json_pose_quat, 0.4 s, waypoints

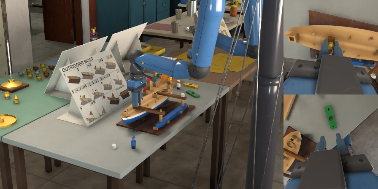R 341 -261 150, 7 -5 -100, -64 -77 0, 32. L 446 189 98, 0 0 -100, -1 -100 0, 17. Base. Camera -597 1958 901, 47 -81 -35, -87 -50 0
{"right": {"position": [0.341, -0.261, 0.150], "rotation": [0.014, 0.939, -0.340, 0.042], "gripper": 0.032}, "left": {"position": [0.446, 0.189, 0.098], "rotation": [0.001, -1.000, 0.004, -0.001], "gripper": 0.017}, "base": [0.000, 0.000, 0.000]}

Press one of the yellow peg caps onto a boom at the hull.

{"left": {"position": [0.447, 0.189, 0.091], "rotation": [0.003, -1.000, 0.009, 0.002], "gripper": 0.008}, "base": [0.000, 0.000, -0.001]}
